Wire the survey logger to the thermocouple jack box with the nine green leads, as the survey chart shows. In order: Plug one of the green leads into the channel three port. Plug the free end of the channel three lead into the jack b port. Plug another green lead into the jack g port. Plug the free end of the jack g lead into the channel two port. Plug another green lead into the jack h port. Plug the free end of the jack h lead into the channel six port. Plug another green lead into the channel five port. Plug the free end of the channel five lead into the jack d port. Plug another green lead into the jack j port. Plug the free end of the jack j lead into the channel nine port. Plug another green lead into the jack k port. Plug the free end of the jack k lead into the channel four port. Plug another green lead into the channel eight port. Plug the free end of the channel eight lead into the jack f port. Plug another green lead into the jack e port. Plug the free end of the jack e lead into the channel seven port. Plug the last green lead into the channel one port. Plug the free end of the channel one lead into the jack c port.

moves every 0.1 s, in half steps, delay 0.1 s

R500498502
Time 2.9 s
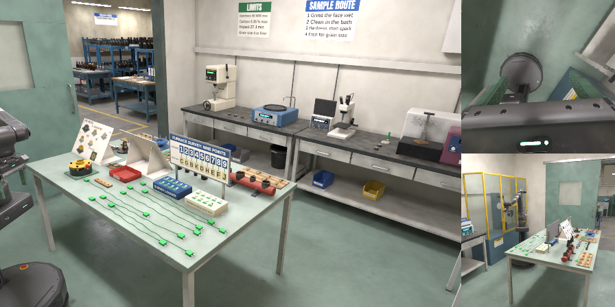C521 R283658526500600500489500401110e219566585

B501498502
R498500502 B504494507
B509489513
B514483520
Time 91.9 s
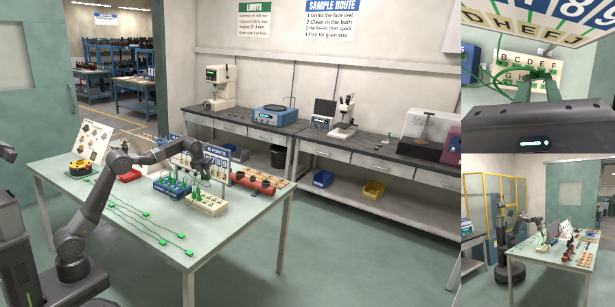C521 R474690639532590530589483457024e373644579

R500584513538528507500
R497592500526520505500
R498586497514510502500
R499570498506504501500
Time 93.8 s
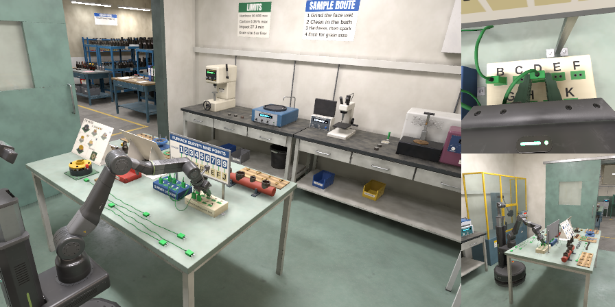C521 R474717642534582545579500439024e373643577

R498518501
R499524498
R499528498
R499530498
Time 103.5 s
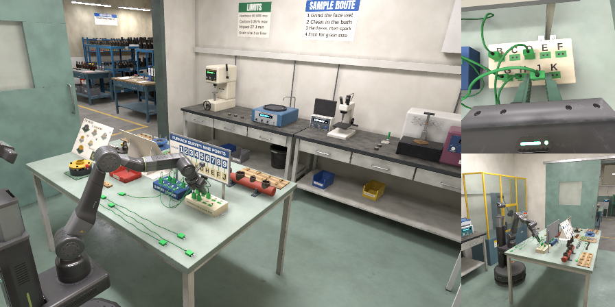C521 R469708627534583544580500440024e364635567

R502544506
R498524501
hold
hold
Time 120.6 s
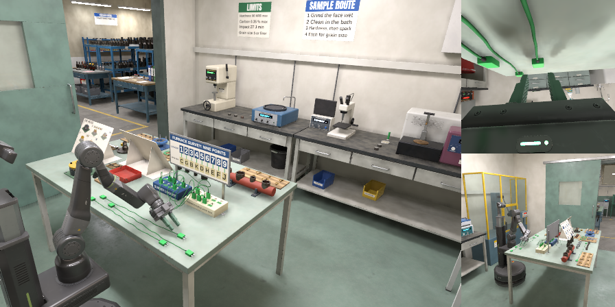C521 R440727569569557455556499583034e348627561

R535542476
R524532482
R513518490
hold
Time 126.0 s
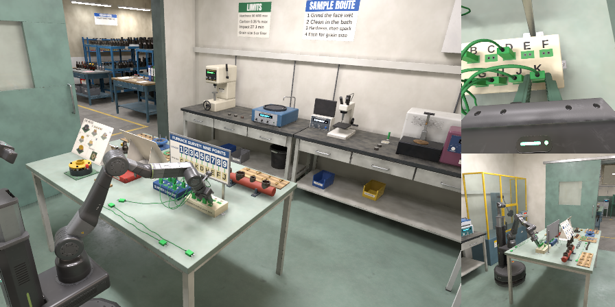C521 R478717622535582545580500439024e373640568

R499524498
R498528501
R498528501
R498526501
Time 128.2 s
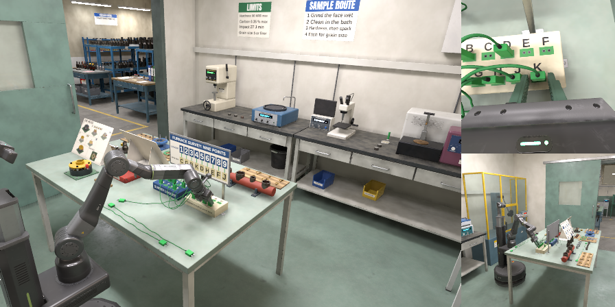C521 R478720622535582545579500439034e374640568

R476420475
R469398468500502503500
R456390471497506510500
R438392477493510518500
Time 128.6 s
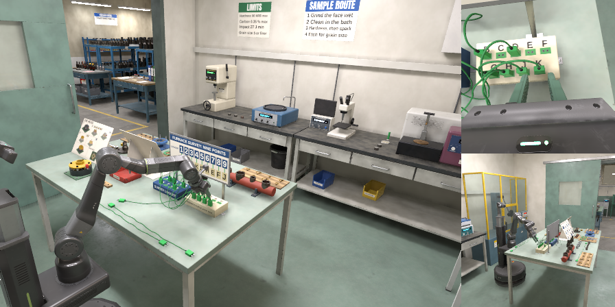C521 R473703616534583544579501438034e367635563

R416406491489514526500
R394426505485518534500
R379452519483520540500
R369474529484522545500
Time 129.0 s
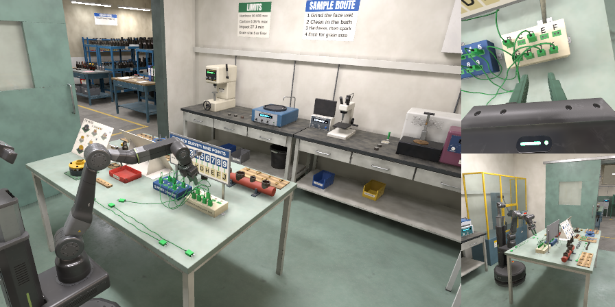C521 R454684615521592534570510429034e356630560

R366490535482524546500
R366498538482526546500
R366500541482526546500
R364500542482524546500
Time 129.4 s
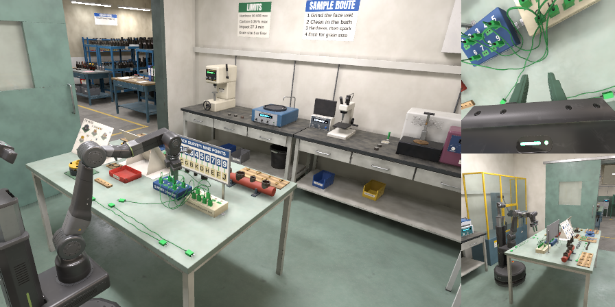C521 R426682622495598521550521416034e350628563

R364500542480524547500
R363500541482524549500
R364500539483524548500
R364500539483524548500
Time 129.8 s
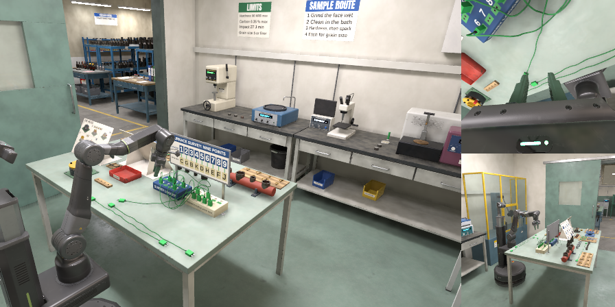C521 R398682631465593512527522406034e346628566

R366508541483526548500
R369520539482526546500
R381542535482524546500
R397568530484522545500
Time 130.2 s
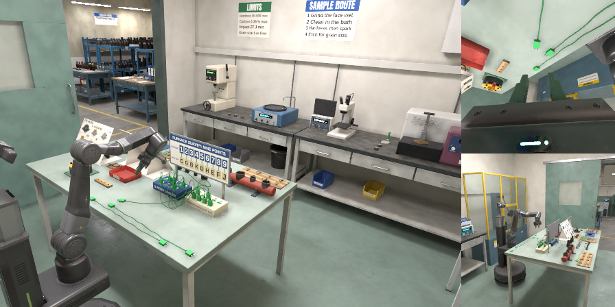C521 R370685639439579509503514401034e341627567

R422594523486520541500
R446610515488518531500
R469616508492514523500
R484612502494510515500
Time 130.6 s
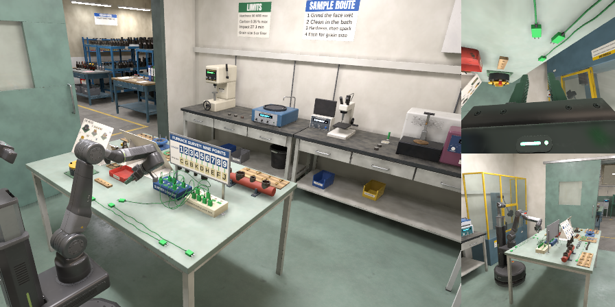C521 R356706644422561512487503401034e343629572

R493596500496506508500
R494576499
R496548498
R498520497
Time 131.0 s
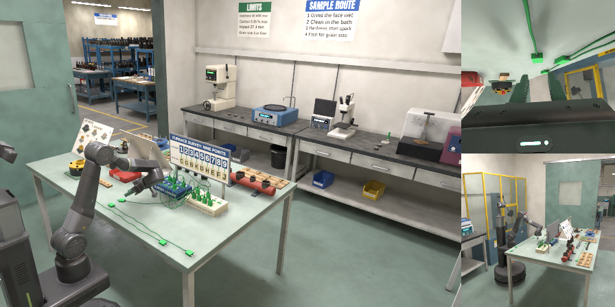C521 R354725644419557513483499401034e350634581

R499504498
hold
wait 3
R502500499
hold
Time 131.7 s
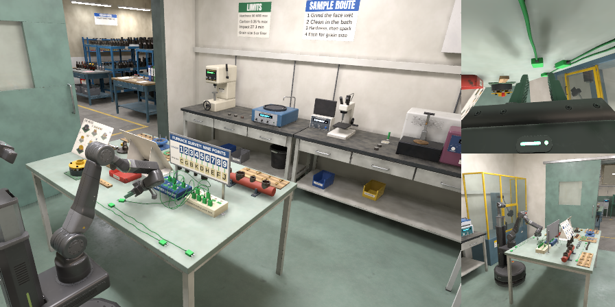C521 R354726644419557513483500401034e350635582

hold
hold
R477518502
R455536506500498500500
R453540508
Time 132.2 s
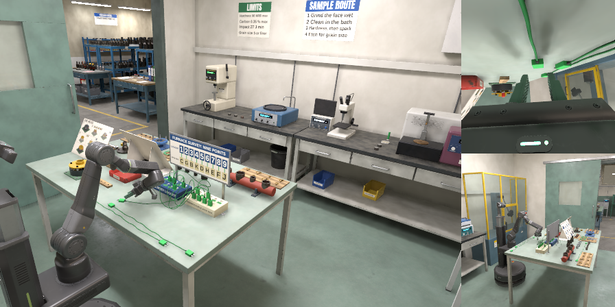C521 R353728645419557513483500401034e350635583

R466532505
R483518500
hold
hold
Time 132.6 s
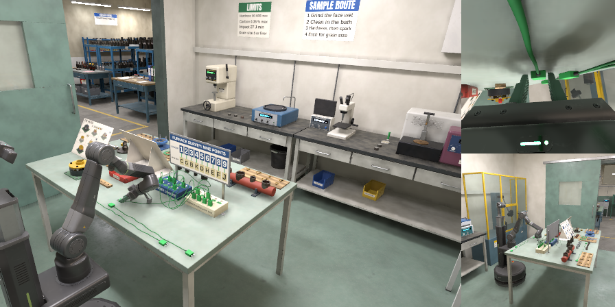C521 R345735646419557512484499401034e349636586

hold
R499500498500500500466
hold
hold
hold
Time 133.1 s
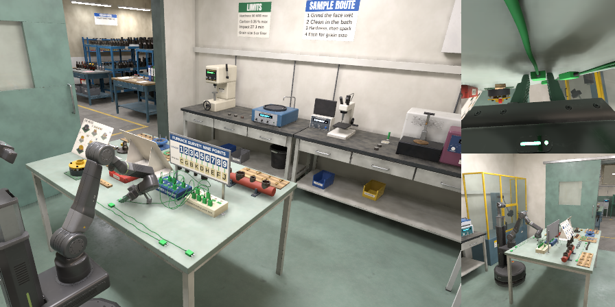C521 R345735646419557513484499401024e349636586

R500494497
R510470497
R524442499502498499500
R547424510506494491500
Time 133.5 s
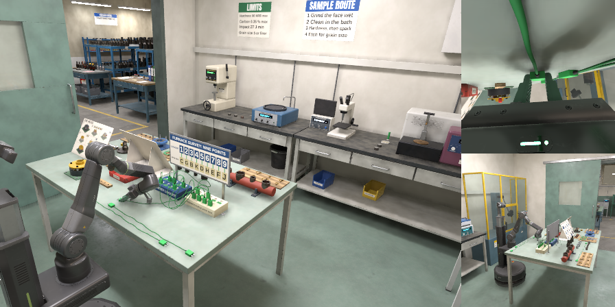C521 R346733646419557513484499401024e349636585

R566420521508490481500
R576428528511484472500
R578438531514478462500
R577448532518476457500
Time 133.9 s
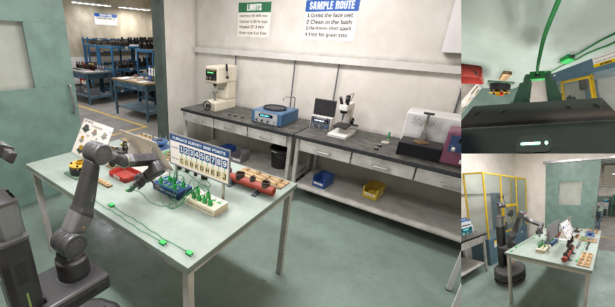C521 R359717650426567510492507401024e348634581

R575454534519476456500
R575458534519476456500
R575462536519476456500
R575462536519476456500
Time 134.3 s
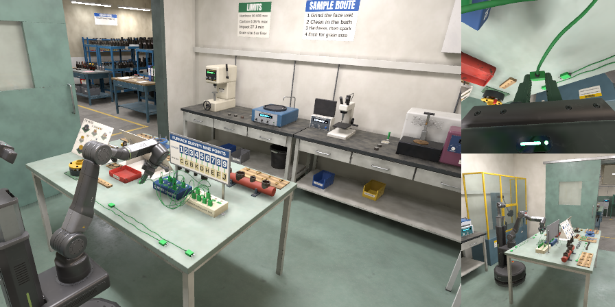C521 R376706657449585509514518403024e347634582

R576462535518476454500
R576462535516476455500
R578462537518476454500
R578462537519476456500
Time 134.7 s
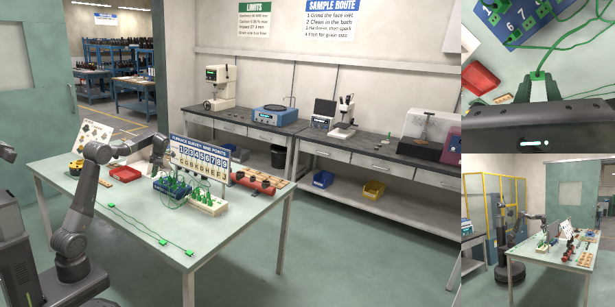C521 R392698665477596514537522410024e347635585

R576462535519474456500
R579466536518474454500
R580472537518476454500
R580492537518476454500
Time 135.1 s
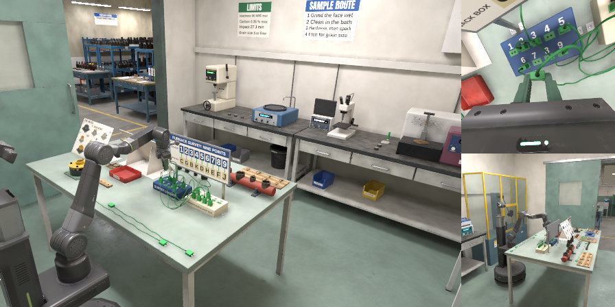C521 R409690672504597525560518422024e347636586

R576516535519476456500
R550558523517478460500
R520592510515482466500
R501600502510488477500
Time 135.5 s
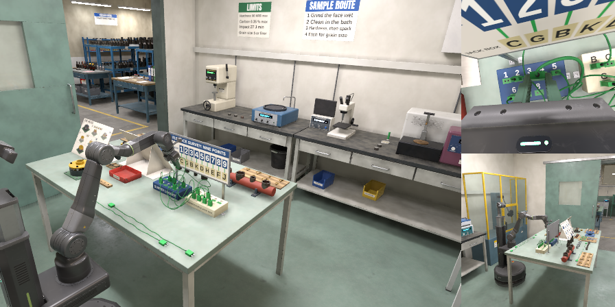C521 R424694679528588539575506435024e348636586

R497588500506494488500
R498570497
R498550497
R498526497
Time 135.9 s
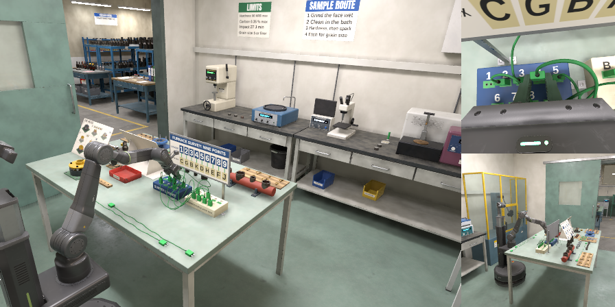C521 R425712680535582545579500439024e347636586

hold
hold
hold
R499502498
R500506497
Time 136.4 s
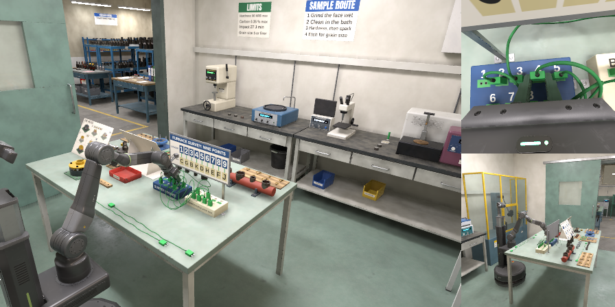C521 R425716680535582545579500439024e348637587

R500512497
R499516498
R499518498
R499524498
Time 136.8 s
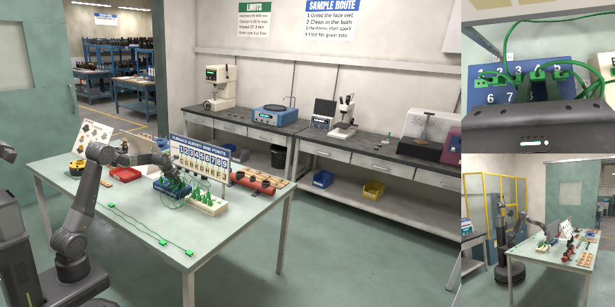C521 R425718680535582546579500439024e348637587

R499528498
R499530498498500501500
hold
R499518498497500502500
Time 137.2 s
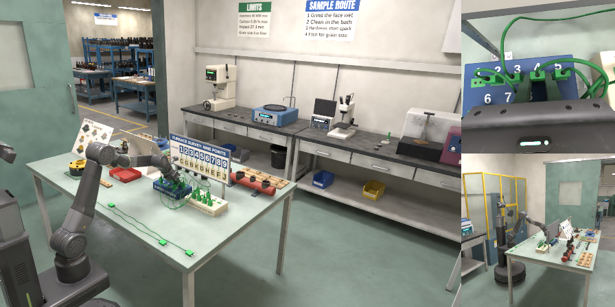C521 R425721680535581546579500439024e349637588

R499510498
R499500498
R499498498
hold
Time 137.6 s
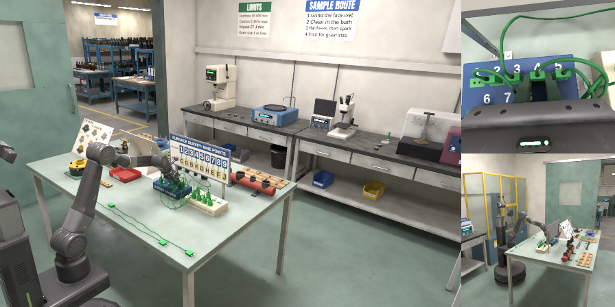C521 R425721680535582546580500439024e348637588

hold
R499498498500500500510
hold
hold
hold
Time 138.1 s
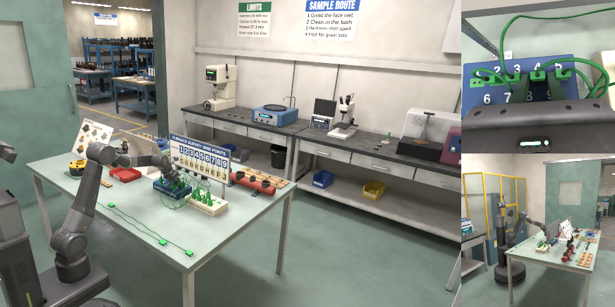C521 R425721680535582545579500439034e348637588

R494484489
R484458475
R462434456499504506500
R442426439498508514500
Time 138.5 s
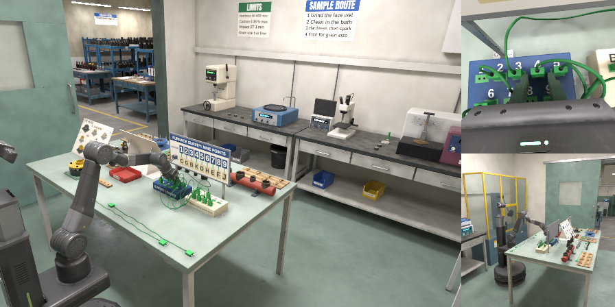C521 R422715677535582545579500439034e347635585

R431436434497516522500
R429460438494526535500
R432482449492530543500
R436494458495532546500
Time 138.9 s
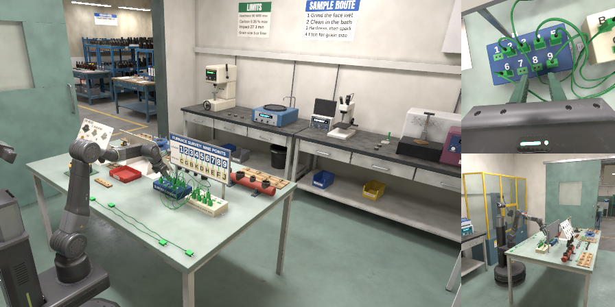C521 R408704664524589539568513428034e338628572

R437502460495532546500
R438508461493532548500
R440512460493532548500
R441516462493534548500
